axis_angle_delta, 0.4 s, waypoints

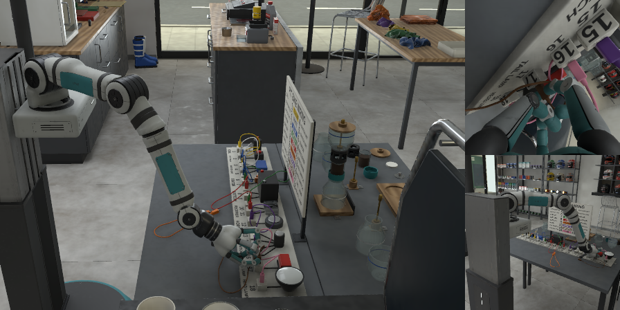R 732 -379 52, 83 -16 -54, 52 -13 84, 38, tips 0 28 100, 11 2 141, 16 21 108, -16 21 108, -13 3 142. Base. Camera 561 -1636 1022, 6 90 -44, 100 -6 2

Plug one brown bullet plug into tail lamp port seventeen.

position: 0.0 -0.1 -0.5; rotation: 0.00 0.01 1.00 17.1; gripper: 3.8; thumb: 0.0 0.0 0.0; index: -1.1 -0.4 -0.5; middle: 0.0 0.0 0.0; ring: 0.0 0.0 0.1; little: 1.2 -0.4 -0.6
base: 0.0 0.0 0.0
